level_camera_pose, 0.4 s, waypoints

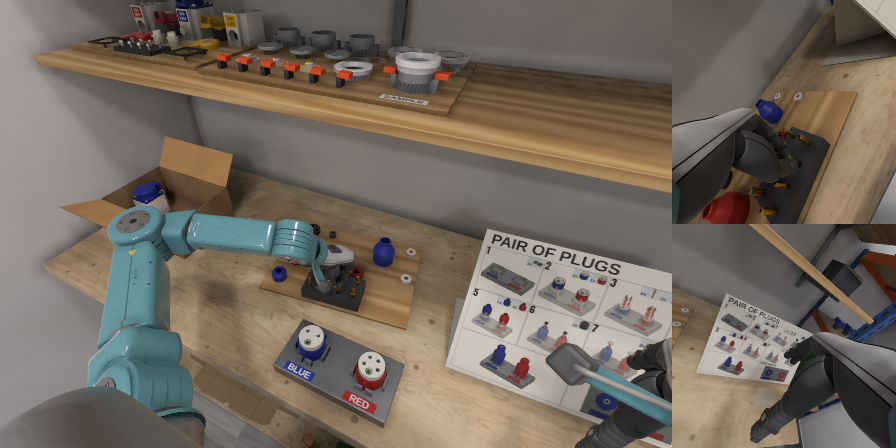R 266 326 122, 1 99 14, 80 -10 60, 96, tips 15 -12 123, 21 106 124, 4 106 125. L 6 597 487, 0 100 0, -71 0 -70, 0, tips 15 -37 124, 16 -57 126, 6 -43 71. Base. Camera 668, 0 65 76, 100 0 0
R567582280501599514580490560096t500500500i500500500m500500500 L501649372500600500429500430000t500500500i500500500m500500500 B500500500

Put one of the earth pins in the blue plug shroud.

L501647372500600500429500430000t501490497i501510497m500500496
